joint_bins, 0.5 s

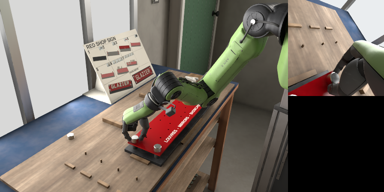R joints 2 28 123 -98 37, 441 -334 68, -7 -11 -99, 83 -56 0, 14, tips 14 26 124, 15 65 126, 7 45 70, -10 41 62. Torso joints 739. Base. Camera 834 242 579, -53 -71 -45, -80 59 1

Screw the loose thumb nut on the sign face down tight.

128 128 128 128 128 9 116 136 128 139 120 128 128 128 128 128 128 128 128 128 128 128
